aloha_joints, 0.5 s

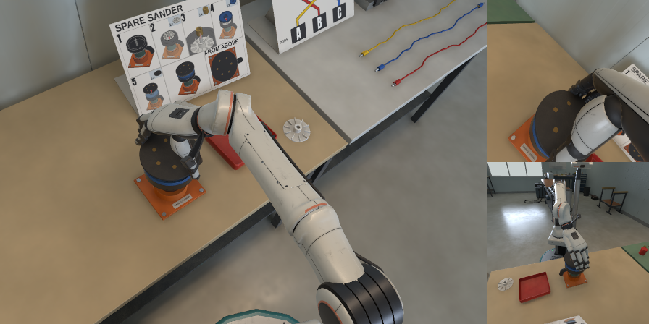R joints -13 8 94 11 57 -55, 619 227 190, -4 3 -100, 74 67 -1, 136, tips 20 -18 174, 30 150 176, 5 146 178, -18 144 173, -40 143 148. Torso joints 364. Camera 96 302 1093, 45 -25 -86, -24 -96 15
[-0.228, 0.136, 1.648, 0.185, 0.990, -0.963, 1.00, 0.020, -0.018, 0.174, 0.030, 0.150, 0.176, 0.005, 0.146, 0.178, -0.018, 0.144, 0.173, -0.040, 0.143, 0.148, 0.364]

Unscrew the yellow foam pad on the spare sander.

[-0.194, 0.185, 1.592, 0.246, 1.117, -1.221, 0.96, 0.021, 0.000, 0.179, 0.030, 0.144, 0.178, 0.006, 0.143, 0.178, -0.018, 0.143, 0.173, -0.040, 0.143, 0.149, 0.364]
